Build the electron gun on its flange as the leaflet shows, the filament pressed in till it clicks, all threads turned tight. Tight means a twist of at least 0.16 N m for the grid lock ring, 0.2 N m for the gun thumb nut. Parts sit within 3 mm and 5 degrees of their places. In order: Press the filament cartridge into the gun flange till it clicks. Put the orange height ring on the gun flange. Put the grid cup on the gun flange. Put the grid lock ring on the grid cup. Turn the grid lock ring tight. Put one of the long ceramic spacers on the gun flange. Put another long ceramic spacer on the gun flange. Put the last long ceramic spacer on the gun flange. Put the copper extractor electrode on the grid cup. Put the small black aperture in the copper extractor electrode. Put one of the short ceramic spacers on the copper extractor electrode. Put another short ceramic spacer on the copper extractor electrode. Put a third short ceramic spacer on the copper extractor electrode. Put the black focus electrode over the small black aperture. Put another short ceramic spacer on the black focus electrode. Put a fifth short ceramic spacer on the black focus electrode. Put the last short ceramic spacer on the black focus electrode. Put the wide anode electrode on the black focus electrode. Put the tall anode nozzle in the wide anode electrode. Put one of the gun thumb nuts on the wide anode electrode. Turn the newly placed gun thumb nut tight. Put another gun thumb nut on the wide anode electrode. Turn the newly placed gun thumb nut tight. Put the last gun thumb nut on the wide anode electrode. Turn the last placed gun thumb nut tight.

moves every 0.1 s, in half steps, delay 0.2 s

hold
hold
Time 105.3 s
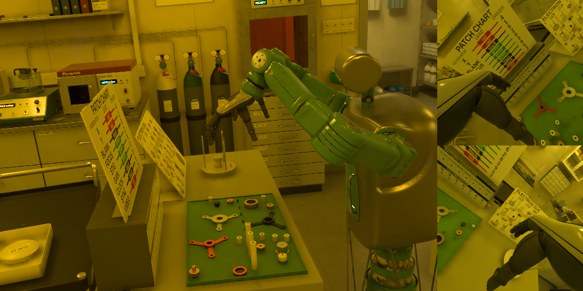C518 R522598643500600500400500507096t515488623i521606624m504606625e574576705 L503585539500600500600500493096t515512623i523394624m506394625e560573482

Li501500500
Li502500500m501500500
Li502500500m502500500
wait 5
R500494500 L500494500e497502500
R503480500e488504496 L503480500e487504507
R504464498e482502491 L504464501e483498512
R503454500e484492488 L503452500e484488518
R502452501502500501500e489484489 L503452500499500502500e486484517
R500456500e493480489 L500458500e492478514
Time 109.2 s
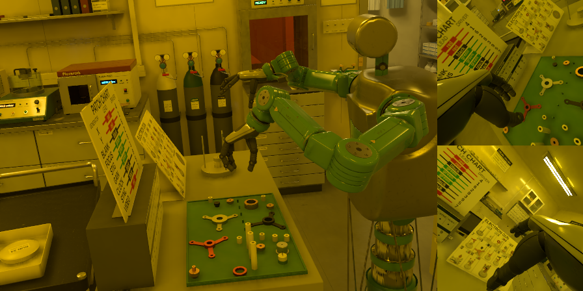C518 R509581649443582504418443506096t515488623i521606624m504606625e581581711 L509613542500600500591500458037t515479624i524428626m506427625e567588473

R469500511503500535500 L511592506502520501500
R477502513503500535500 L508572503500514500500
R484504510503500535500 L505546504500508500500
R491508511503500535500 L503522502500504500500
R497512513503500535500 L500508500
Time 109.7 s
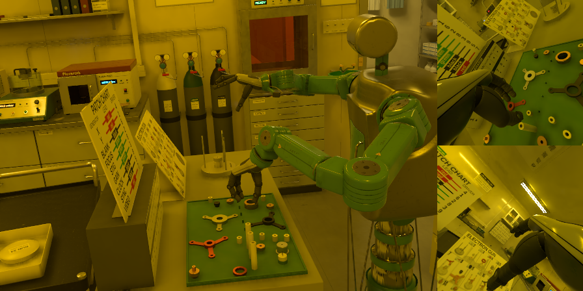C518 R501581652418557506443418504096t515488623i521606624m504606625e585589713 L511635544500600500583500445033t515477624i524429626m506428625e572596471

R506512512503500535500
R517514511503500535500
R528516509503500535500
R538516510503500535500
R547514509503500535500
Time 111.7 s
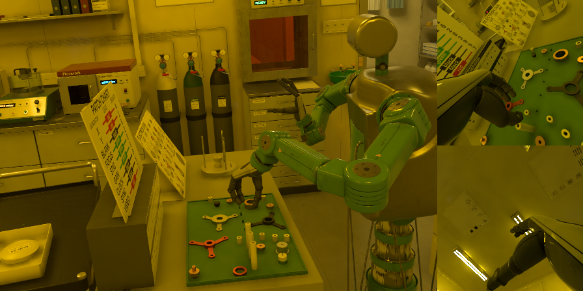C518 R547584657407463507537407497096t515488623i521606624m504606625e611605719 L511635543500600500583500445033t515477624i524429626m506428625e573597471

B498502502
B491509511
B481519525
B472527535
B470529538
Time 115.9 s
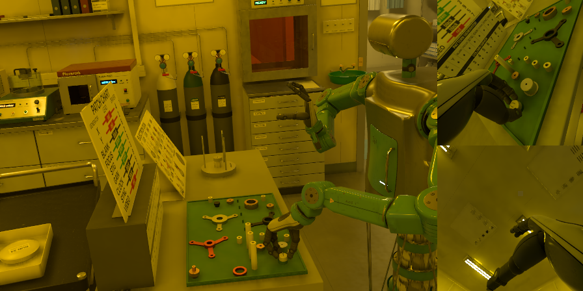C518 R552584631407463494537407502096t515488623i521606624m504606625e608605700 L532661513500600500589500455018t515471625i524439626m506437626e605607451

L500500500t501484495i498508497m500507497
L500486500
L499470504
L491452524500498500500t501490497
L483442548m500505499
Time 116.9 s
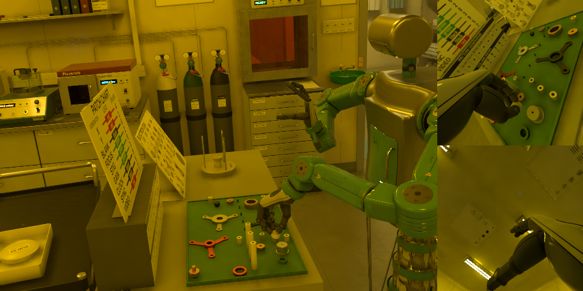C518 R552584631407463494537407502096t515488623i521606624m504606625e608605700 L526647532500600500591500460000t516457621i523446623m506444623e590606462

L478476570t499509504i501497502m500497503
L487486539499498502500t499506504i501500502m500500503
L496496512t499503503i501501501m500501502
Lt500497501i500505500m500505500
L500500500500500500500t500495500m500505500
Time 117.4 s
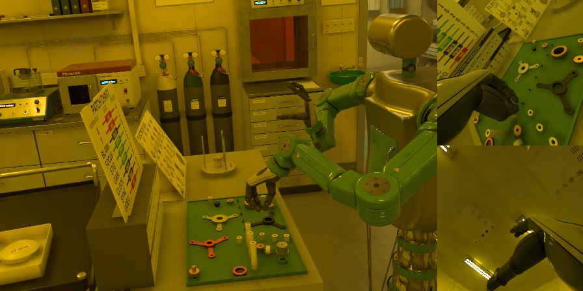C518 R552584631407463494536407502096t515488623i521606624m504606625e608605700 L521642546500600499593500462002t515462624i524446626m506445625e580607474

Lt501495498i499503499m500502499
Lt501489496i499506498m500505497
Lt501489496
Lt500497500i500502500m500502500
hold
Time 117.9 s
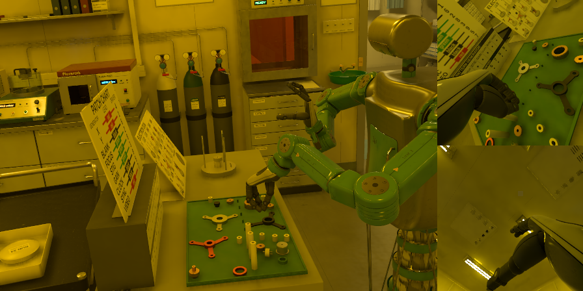C518 R552584631407463494537407502096t515488623i521606624m504606625e608605700 L521642546500600499593500463000t515457624i524449625m506449624e580607474

Li499502499
hold
hold
hold
Lt500496498
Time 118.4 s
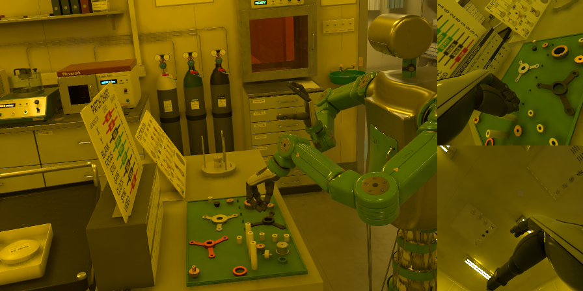C518 R552584631407463494537407502096t515488623i521606624m504606625e608605700 L521642546500600499593500462000t515458625i524449625m506449625e580607474

hold
hold
hold
hold
hold
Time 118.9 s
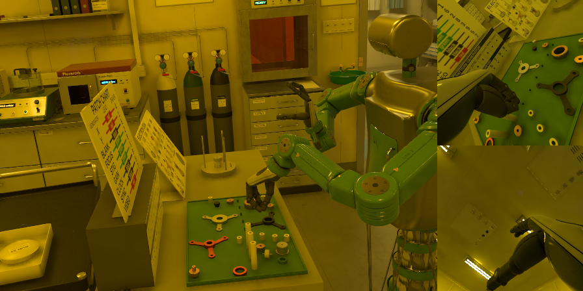C518 R552584631407463494537407502096t515488623i521606624m504606625e608605700 L521642546500600499593500462000t515458624i524449625m506449625e580607474

hold
hold
hold
hold
hold
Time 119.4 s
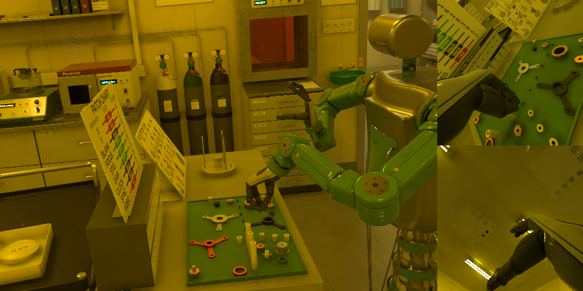C518 R552584631407463494537407502096t515488623i521606624m504606625e608605700 L521642546500600499593500462000t515458624i524449625m506449625e580607474

hold
Lt500501501i500495502m499504497
Lt500517504i501479504m498511486
Lt499533503i498461502m499513468
Lt498541500i493456497m500506457
Lt501532498i493470497m501497467
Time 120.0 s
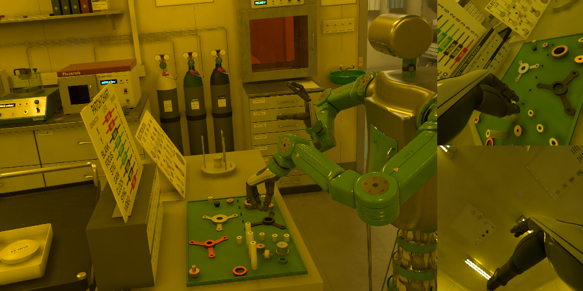C518 R552584631407463494537407502096t515488623i521606624m504606625e608605700 L521642546500600499593500462013t515473628i524430629m505460609e580607474

Lt501525495i495482496m501494483
Li496490497
Lm501499498
Lt500503499
hold
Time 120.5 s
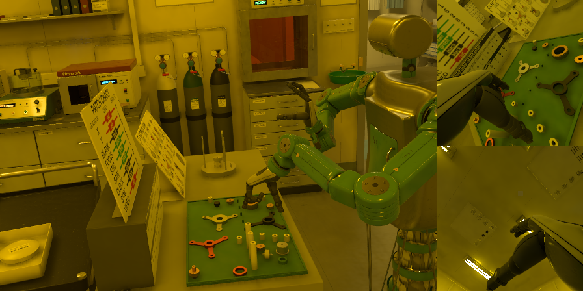C518 R552584631407463494537407502096t515488623i521606624m504606625e608605700 L521642546500600499593500462069t515511623i515397625m506457575e580607474

Li500498499
L500498500t500493502i500503501
L501486496t500487502i500509501
L501472493500498500500t500484501i500511500
L500476487497486500500t500488500i500510500
L500490484496472499500t500491499i500509499
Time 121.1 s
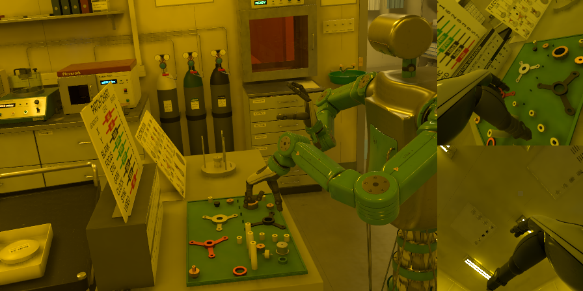C518 R552584631407463494537407502096t515488623i521606624m504606625e608605700 L521639545500600499593500463053t515500625i515406626m507457575e580605474

L500500484494464501500t500489500i500511500
L501504483494462501500t500487500i500511500
L501506483493462499500t500488500i500512500
L501506483493462499500t500491500i500510500
L500504484493462499500t500499500i500504500m500500499
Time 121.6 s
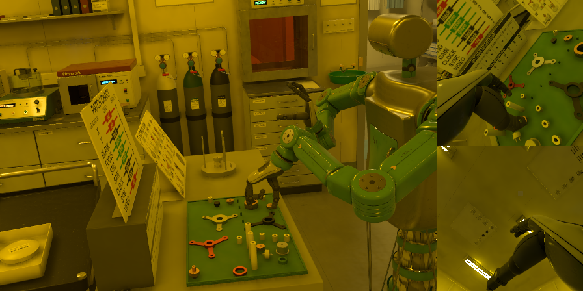C518 R552584631407463494537407502096t515488623i521606624m504606625e608605700 L521638540501600495600499493028t515483625i515423625m507457575e578606477

L501504483494464501500t500502500i500501500
L501504483494464501500t500498500i500502500
L499506482493462499500t500495499i500507499e488498521
L498506483493462499500t500499500i500502500m500500501e487496523
L500504484493462499500t500497500i500502500
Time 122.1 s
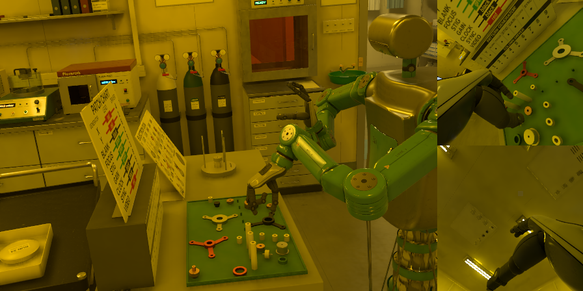C518 R552584631407463494537407502096t515488623i521606624m504606625e608605700 L521640535504599491596499528020t515479624i515430625m507457574e575606482

L501504483494464501500t500499500i500498500
L501504483494464501500t500499500e486484517
L501506483493464499500e482464514
L498504483493462499500e479448511
L498504483494462501500e479444514
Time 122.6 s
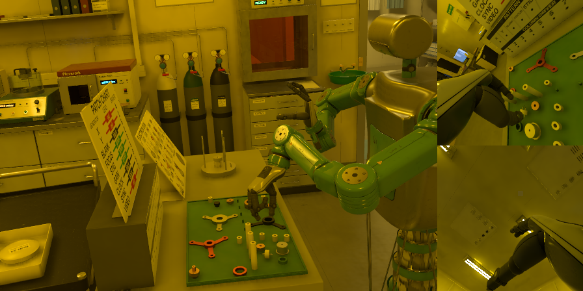C518 R552584631407463494537407502096t515488623i521606624m504606625e608605700 L522641531508599487581502559018t515477624i515430625m507457575e572603487

L499504482494462501500e480446515
L499506482496462499500e484452518
L500508484496464499500e487460520
L498508486494464501500e489466524
L500510484493462499500e489476530
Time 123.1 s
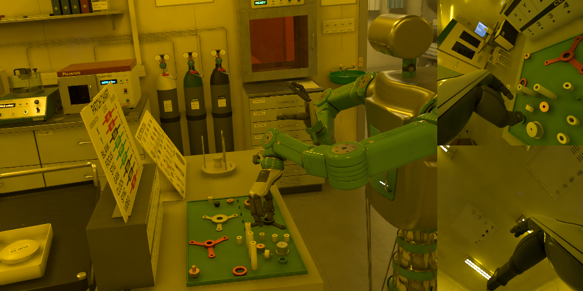C518 R552584631407463494536407502096t515488623i521606624m504606625e608605700 L522642526513598486556505583019t515477624i515430625m507457575e567590492

L501510486493462499500e491482531
L500514487496464499500e492486529
L498530483497474500500e494492521
L500548480497484500500e497498513
L501546483e498500509
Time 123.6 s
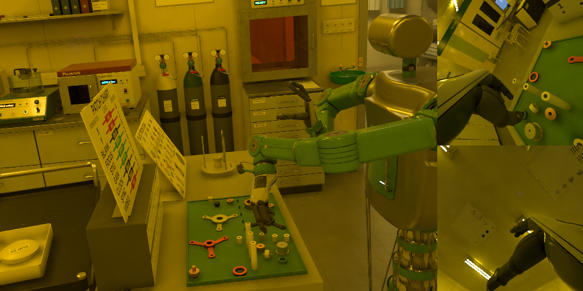C518 R552584631407463494536407502096t515488623i521606624m504606625e608605700 L522647522517597485527510596019t515477624i515430625m507457575e565585499

L501534493500498500500e499504507
L500520500
L500508500
hold
hold
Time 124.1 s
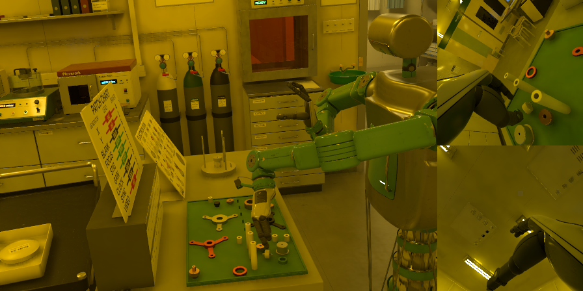C518 R552584631407463494536407502096t515488623i521606624m504606625e608605700 L522655520518597485523510597019t515477624i515430625m507457575e565586500

L497512500
L494526501
L496536502
L497536500
L500530500
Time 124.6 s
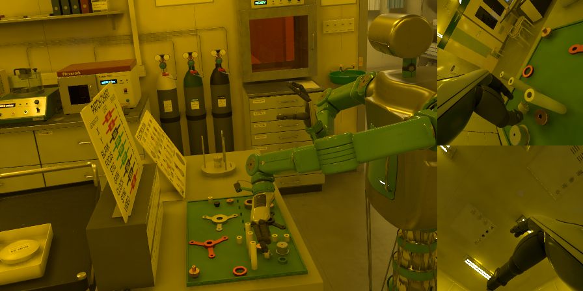C518 R552584631407463494536407502096t515488623i521606624m504606625e608605700 L521659520518597485523510597019t515477624i515430625m507457575e565589502

L500520500
L500510500
L500504500
hold
hold
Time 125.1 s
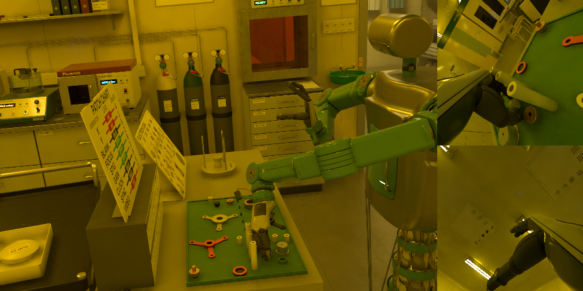C518 R552584631407463494537407502096t515488623i521606624m504606625e608605700 L521664520518597485524510597019t515477624i515430625m507457575e565592503

L500500500500502500500t500498500i500502500
Lt500495500i500504500
hold
Lt500496500i500504500
Lt500496500i500504500
Lt500496500i500504500
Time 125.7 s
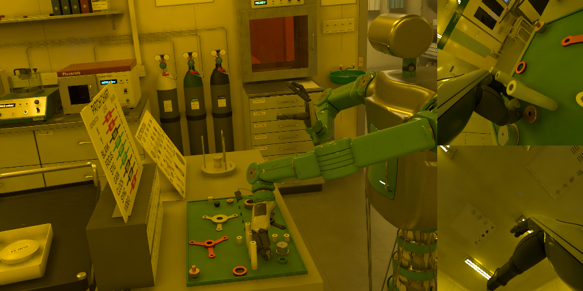C518 R552584631407463494537407502096t515488623i521606624m504606625e608605700 L521664520518597485524510596012t516472624i515433625m507457575e565592503

Lt499500500i499500500
Lt500496499i501505499m500500499
Lt501491497i502509497m500500497
Lt501487496i502512496
Lm500500497
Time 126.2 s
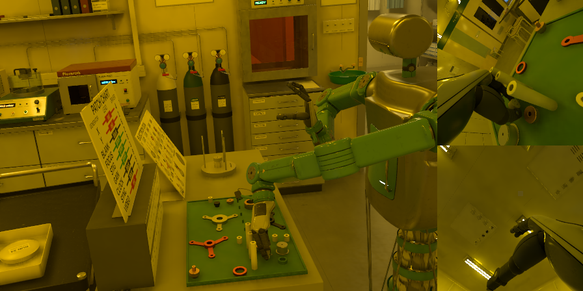C518 R552584631407463494537407502096t515488623i521606624m504606625e608605700 L521664520518597485524510596009t515470624i516436625m507457573e565592503

Li501511497m500500497
L500498500t501488497m500500497
L503484500m500500497
L507468498i502512497m500500497
L511460493504504501500e499458469
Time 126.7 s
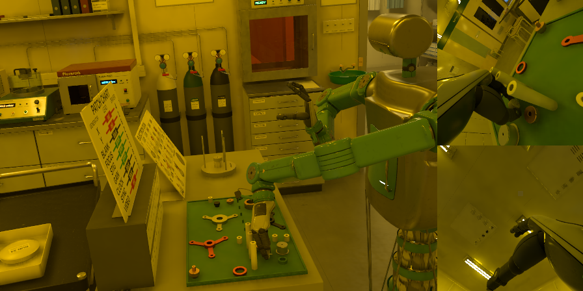C518 R552584631407463494536407502096t515488623i521606624m504606625e608605700 L521663520518597485524510596008t516470624i515436625m507457569e565591502

L513462490510510503500m500500497e502448456
L510474490518514504500e508458448
L509488492522518502500m500500497
L506494492523520503500
L506494492522520505500
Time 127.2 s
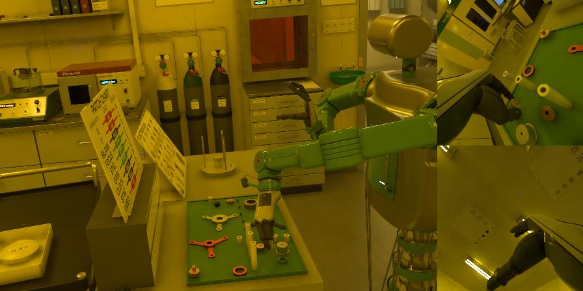C518 R552584631407463494537407502096t515488623i521606624m504606625e608605700 L524655518514599496536498593009t516470624i516436625m507456564e567582491

L506494492522520505500m500499499
L506496492525522504500
L506496492525522504500
L506496492523520506500
L505496494523520506500
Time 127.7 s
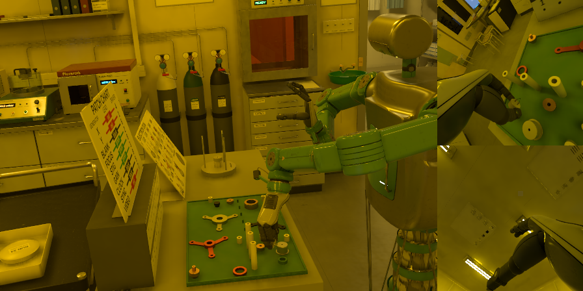C518 R552584631407463494537407502096t515488623i521606624m504606625e608605700 L525654517511598513552483584009t516470624i516436625m507456563e573580475

L505496491522520505500
L505496491523520503500
L506498492523522503500
L506498492523522506500
L506498492523520506500
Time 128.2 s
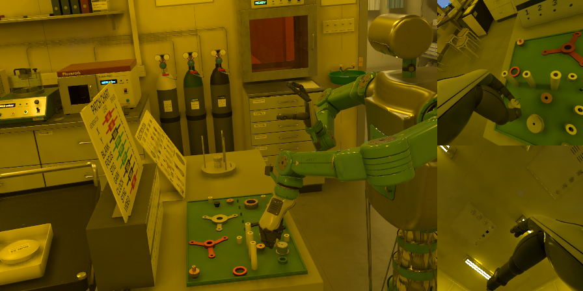C518 R552584631407463494537407502096t515488623i521606624m504606625e608605700 L527653516511594532568469567009t516470624i516436625m507455563e583581462

L505498491525520504500
L505498491523520503500
L505498491522520505500
L506498492523520506500
L505498491525522504500
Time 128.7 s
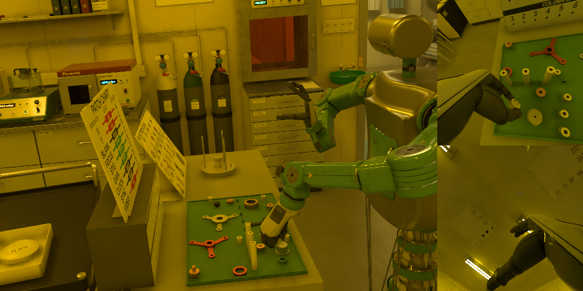C518 R552584631407463494537407502096t515488623i521606624m504606625e608605700 L528652514515586548580461545009t516470624i516436625m507455563e593583453

L503498492525522504500
L503498492522520505500
L503498492522520505500
L505504494523520506500
L503506492525518510500
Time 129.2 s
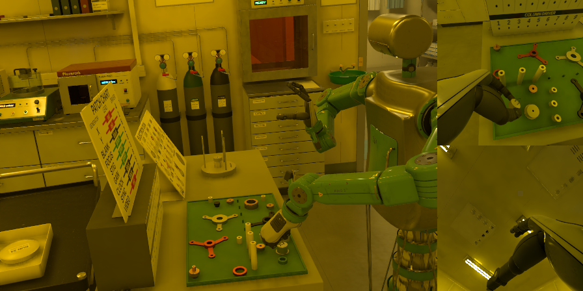C518 R552584631407463494537407502096t515488623i521606624m504606625e608605700 L530651513523575562588457520009t516470624i516436625m507455563e600586448

L502508494525516510500
L501510496525514510500
L501510498526514513500
L500510497526514513500
L500510497526514513500
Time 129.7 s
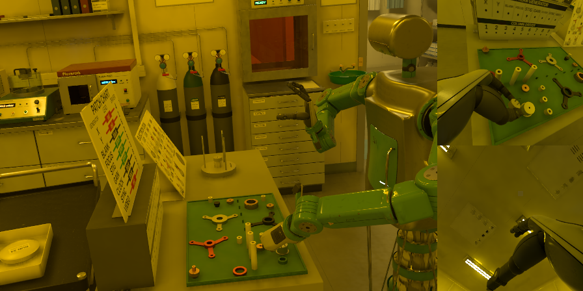C518 R552584631407463494536407502096t515488623i521606624m504606625e608605700 L530653512526561575593464497009t516470624i516436625m507455563e604594447

L500510500526514513500
L500510500526514513500
L498512499527514511500
L498512499527514511500
L498510499526514513500
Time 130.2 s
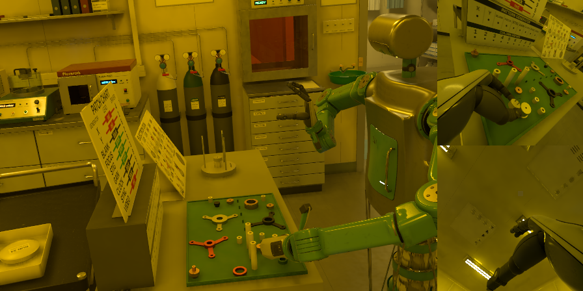C518 R552584631407463494536407502096t515488623i521606624m504606625e608605700 L530655512531545584595477478009t516470624i516436625m507455563e604605451

L500510500524514511500e488550534
L500510500524514511500e485554542
L500512500524512511500e477548545
L497512500523512510500e473540550
L499518502515508507500e477532545
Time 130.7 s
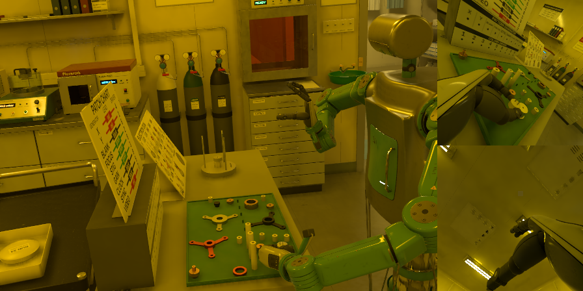C518 R552584631407463494536407502096t515488623i521606624m504606625e608605700 L530657512537529588593495463009t516470624i516436625m507455563e600618460

L502526501e487524533
L502518501t502488497e494512518
Le498504506
hold
hold
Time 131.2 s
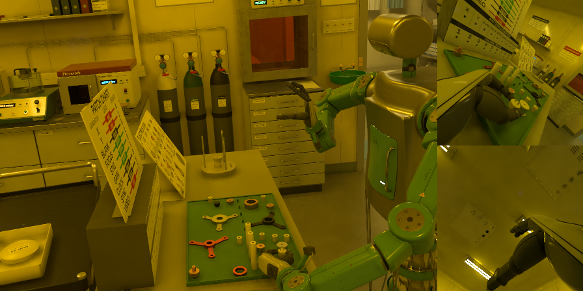C518 R552584631407463494537407502096t515488623i521606624m504606625e608605700 L530661512539524589591500459009t516470624i516436625m507455563e597623468

L501502498
L501504498
L501508498
L500510500e499510512
L500510500
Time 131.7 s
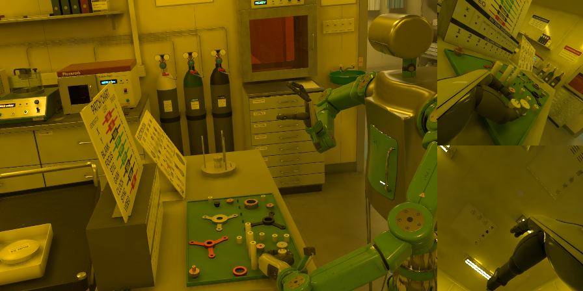C518 R552584631407463494536407502096t515488623i521606624m504606625e608605700 L531662512540524589591500459009t516470624i516436625m507455563e597623468

L500510500
L500508500
L500508500
L500506500
hold
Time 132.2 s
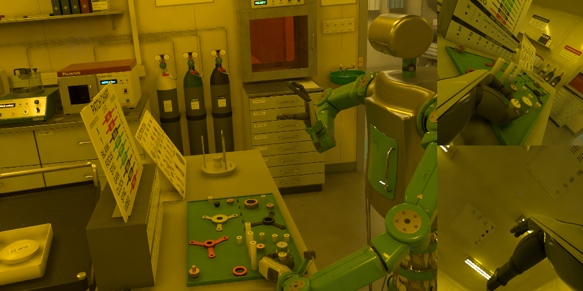C518 R552584631407463494537407502096t515488623i521606624m504606625e608605700 L531664512540524589591500459009t516470624i516436625m507455563e596625470

hold
Lt501491498i501509498
Lt500497499i500503499
Lt500501500i500499500
Lt500501500i500499500
Lt500502500i500498500
L500498500t500502500i500498500
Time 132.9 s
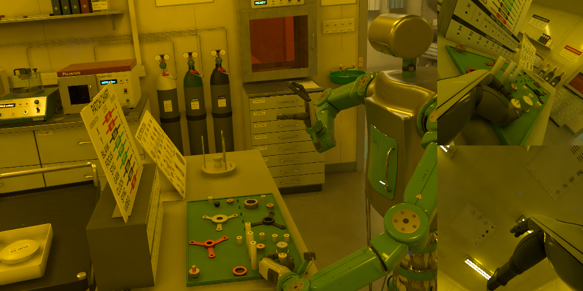C518 R552584631407463494537407502096t515488623i521606624m504606625e608605700 L530665512540524589591500459012t516472624i515435625m507455563e596625471

L500484500t500506500i500494500m500500502
L500472500t500506500m500501506
L500466500493500502500m500502507
L500468500483498505500m499501507
L502476501477496507500m499500505
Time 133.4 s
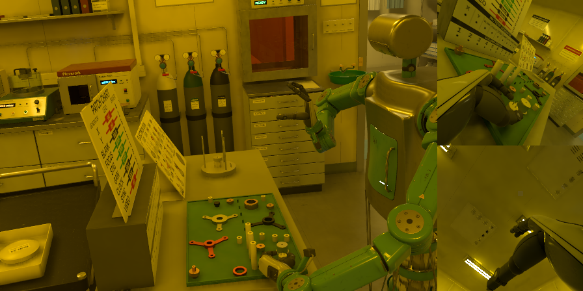C518 R552584631407463494537407502096t515488623i521606624m504606625e608605700 L531661512540525588591500459020t516477624i515429625m507456567e599623466

L503486502475496509500t500501500m500499504
L503490502473496509500t499500500
L500492503473496509500
L500492503471494511500
L502492501471494511500
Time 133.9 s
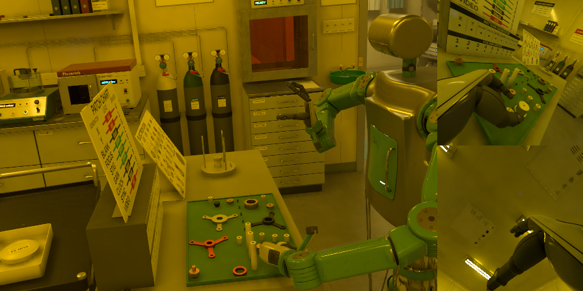C518 R552584631407463494537407502096t515488623i521606624m504606625e608605700 L531657512534547581593497462021t515479624i515428625m507456574e605617457

L503490502473496509500
L502490504471496508500
L502492504471496508500
L500492503473496509500
L500492503471496511500
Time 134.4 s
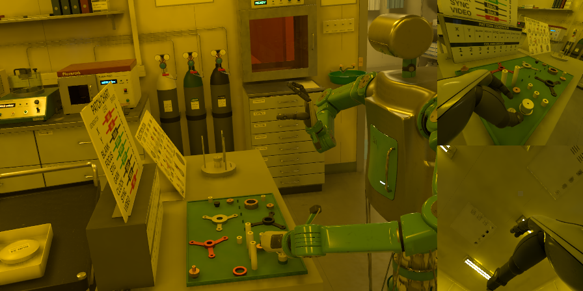C518 R552584631407463494537407502096t515488623i521606624m504606625e608605700 L531655512526570567594496467021t515478624i515428625m507456574e609609450

L502492504471496511500e498466486
L503492505473496509500
L503494502471496508500
L502494504471496508500
L502494504473496509500
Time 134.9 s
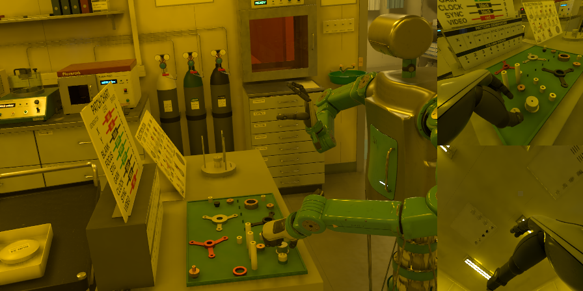C518 R552584631407463494537407502096t515488623i521606624m504606625e608605700 L531654512516588545596496472021t515478624i515428625m507456574e608602447

L502494504471496511500
L502494504470496509500
L502494507471496508500
L501494506473498509500
L501494506473498509500
